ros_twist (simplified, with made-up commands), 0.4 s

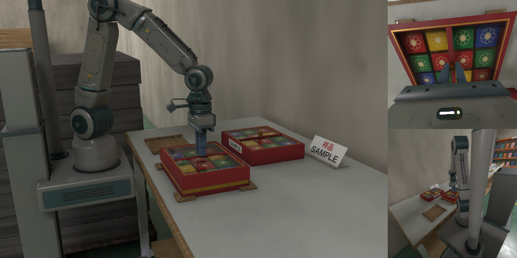R 362 -242 85, 0 1 -100, 0 100 1, 15. Base. Camera 21 -1240 453, 29 92 -27, 95 -31 -3

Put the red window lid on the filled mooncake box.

twist: {linear: {x: 0.000, y: 0.001, z: -0.031}, angular: {x: 0.00, y: 0.00, z: 0.00}}
gripper: {position: 0.000}
cmd_vel: {linear: {x: 0.000, y: 0.000}, angular: {z: 0.000}}
